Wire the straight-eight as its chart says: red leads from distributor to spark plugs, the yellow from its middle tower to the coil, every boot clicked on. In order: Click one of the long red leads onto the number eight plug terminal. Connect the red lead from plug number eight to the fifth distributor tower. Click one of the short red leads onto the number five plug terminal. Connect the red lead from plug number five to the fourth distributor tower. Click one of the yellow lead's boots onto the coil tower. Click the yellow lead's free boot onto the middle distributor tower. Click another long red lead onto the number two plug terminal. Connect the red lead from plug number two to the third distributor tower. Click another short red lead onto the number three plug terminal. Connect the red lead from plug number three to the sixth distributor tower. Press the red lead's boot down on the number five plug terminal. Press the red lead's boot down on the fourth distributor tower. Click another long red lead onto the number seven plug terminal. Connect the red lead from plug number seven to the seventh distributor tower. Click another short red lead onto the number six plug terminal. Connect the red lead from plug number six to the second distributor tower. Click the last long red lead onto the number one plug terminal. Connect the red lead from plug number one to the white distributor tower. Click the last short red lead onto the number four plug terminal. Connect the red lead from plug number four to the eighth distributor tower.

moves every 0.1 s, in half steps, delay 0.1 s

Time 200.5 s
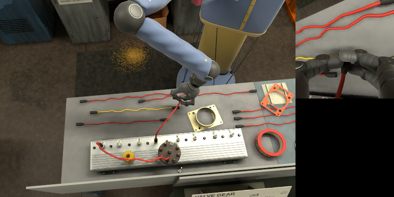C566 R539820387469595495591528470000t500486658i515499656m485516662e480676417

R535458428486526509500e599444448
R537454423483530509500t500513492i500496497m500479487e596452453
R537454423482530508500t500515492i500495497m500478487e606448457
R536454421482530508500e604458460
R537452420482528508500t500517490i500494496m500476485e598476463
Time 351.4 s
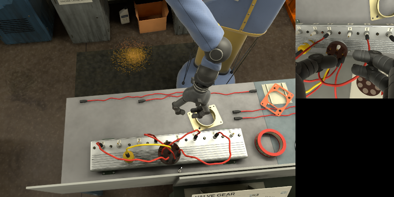C566 R537752344485595474599516502026t500475659i515523660m485524660e490615444

R437558558510456501500e387610520
R433570547511456505500e403620507
R432572543510458507500e421610508
R432570546510458507500e438594510
R435568546510456507500e447588513
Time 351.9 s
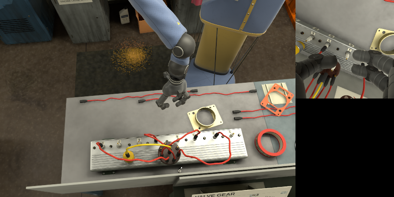C566 R520767360495598478589514543026t500475659i515523660m485524660e460639457

R433568544510456507500e455582513
R432570543510456507500e462570514
R433570541509456505500e462576517
R432572543509456505500e465570519
R430572542509458503500e471572516
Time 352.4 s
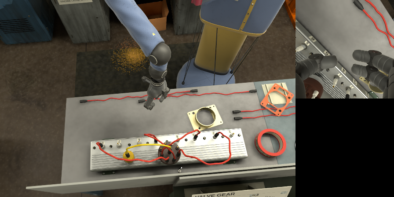C566 R502787372497599486562513577026t500475659i515523660m485524660e445660467

R432570543509456503500e472574518
R435568543509456503500e479556516
R433570541507456501500e482556516
R433568541507456501500e482564516
R433570541507456501500e488552510
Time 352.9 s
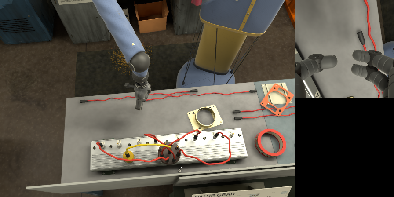C566 R483807383499600494524506597026t500475659i515523660m485524660e436676478

R436568539506458500500e489550512
R443560537506462500500e489556512
R457542528503472500500
R472526518501484501500
R489512509501492501500
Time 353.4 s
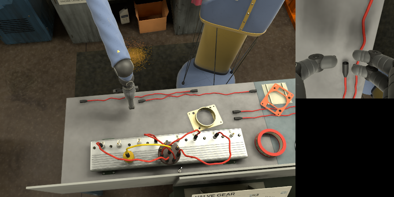C566 R467824393500600500488500599026t500475659i515523660m485524660e432689486

hold
R500500503
hold
B500501500
B496509500
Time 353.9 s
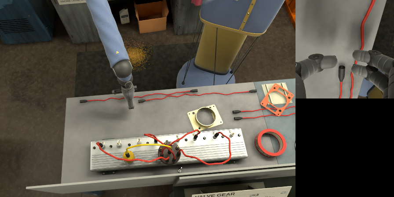C566 R466825394500600500484500599026t500475659i515523660m485524660e432690486

B490522500
B484534499
B482541499
R514488505 B482541499
B486533500
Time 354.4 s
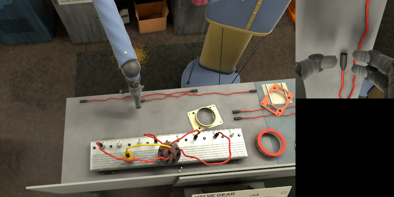C566 R479826395500600500484500599026t500475659i515523660m485524660e446689488

B491520501
hold
hold
hold
hold
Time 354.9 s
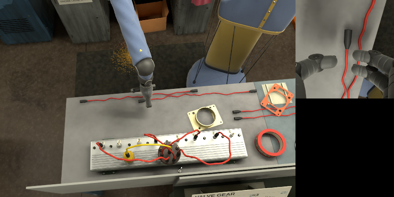C566 R489826395500600501484499599026t500475659i515523660m485524660e457690488

hold
hold
hold
hold
hold
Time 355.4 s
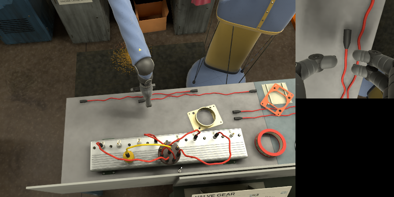C566 R491824396499600500484500599026t500475659i515523660m485524660e456689489

hold
R479534502503500500500t500505500i500495500m500495500
R463558501507498501500
R463556501510498501500m500495500
R470540499507498501500t500503500i500495500m500495500
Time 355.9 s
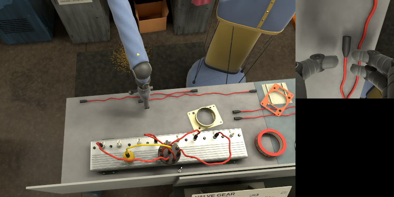C566 R486832395500600503484497599019t500478659i515520660m485521660e457692485

R482526499t500503500i500495500m500495500
R493516499500500500500t500503500i500501500m500495500
R499512499t500501499i500497498m500497498
R498512496t500510495i500489495m500489495
R500512494t500517489i500481490m500483490
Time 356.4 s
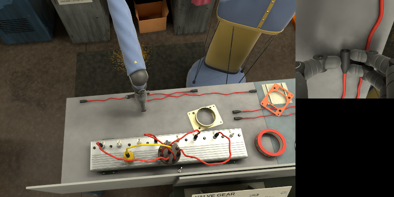C566 R482837394499600507483493598012t500483657i515518660m485517660e458695480

R501510493t500520488i500480489m500480489
R500508494
Ri500480490
R500504500
R500498500
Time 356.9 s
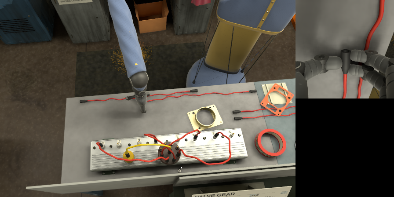C566 R482838393499600508483492598009t500485655i515517659m485516659e459696478

R500490500e509496479
R499482501
R500468503
R499460504
R499466504
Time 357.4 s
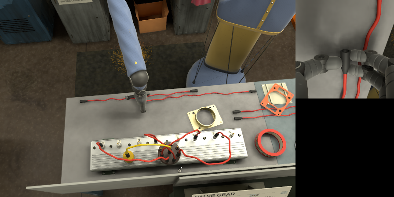C566 R482834392499600507483493598009t500485656i515516659m485516659e459693479

R499478504
R499488501
hold
hold
hold
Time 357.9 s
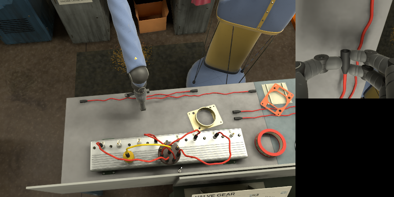C566 R482828392499600507483493598009t500485656i515516659m485516659e458690481

hold
hold
R501500501
hold
hold
R500500503
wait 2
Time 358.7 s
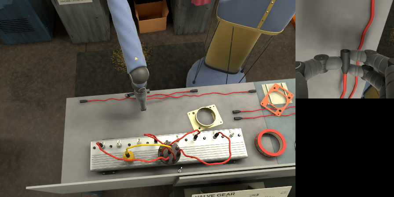C566 R483828392499600507483493598009t500485656i515516659m485516659e459690481

hold
R486496503494506500500
R470492505489512500500
R448484506480520498500
R428476506473528497500e477510583
R414472507467534494500e476514604
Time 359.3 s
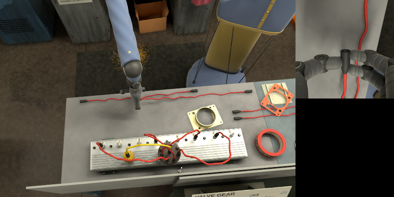C566 R474826392500600496495504600009t500485656i515516659m485516659e455691491

R408470507464536491500e479522615
R404470508461538488500e486530614
R404468506461536486500e493524601
R404468506463536484500e498528589
R408470504463534481500e501526581
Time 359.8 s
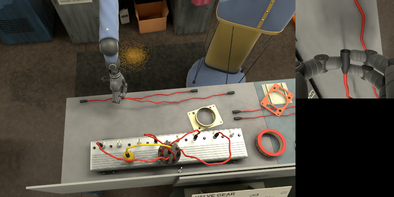C566 R449817393503593463530534589009t500485656i515516659m485516659e451696525

R418472497463534478500
R434470485463534476500
R464474466464532474500
R494478448462528473500
R518482429462528470500
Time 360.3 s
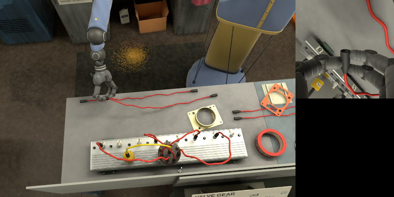C566 R432809386505575434563548560009t500485656i515516659m485516659e452702544

R533482421464526468500
R540482417464524468500
R541482415464522466500e495526432
R541484415464518463500
R540484414462516461500
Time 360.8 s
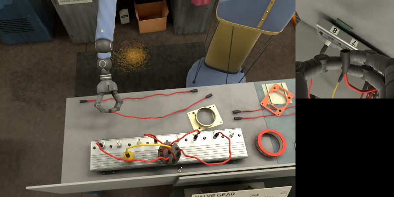C566 R441803363507548413588539528009t500485656i515516659m485516659e451707538

R541486415464514460500
R540486417465512461500
R532490426469508468500
R524498434475506474500
R517502442480504478500e517556412
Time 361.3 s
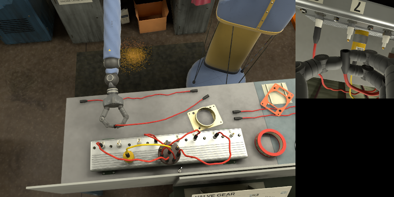C566 R449799343508520402598516511009t500485656i515516659m485516659e452720520

R513506443482504481500e520552415
R510506443484502482500
R507510446485502483500
R503508456488502486500
R503504470493502490500
